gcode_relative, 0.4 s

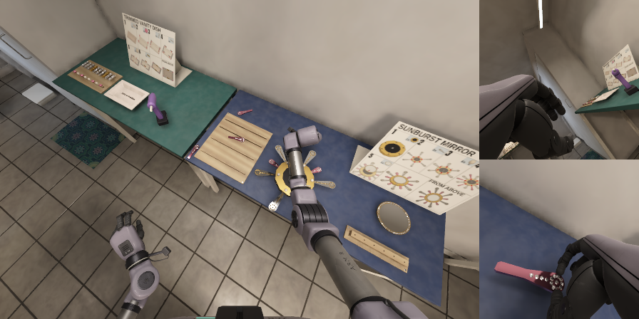R 649 -338 51, 1 -1 -100, 70 -71 1, 12, tips 15 27 109, 22 63 109, 5 45 63, -12 42 56, -28 39 51. L 261 400 144, 63 44 -64, -53 -37 -77, 34, tips 15 -22 125, 23 -72 125, 5 -72 125, -11 -40 66, -27 -38 59. Base. Head 0 66. Camera 220 0 786, 41 0 -91, 0 -100 0

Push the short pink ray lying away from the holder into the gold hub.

T1 G91 G1 X-75.8 Y-21.0 Z2.0 A0.0 B0.1 C-1.8 S0.0
T1 M100 (thumb) -0.2 2.3 -1.1
T1 M100 (index) -0.5 -2.4 -0.8
T1 M100 (little) -0.3 1.0 -0.5
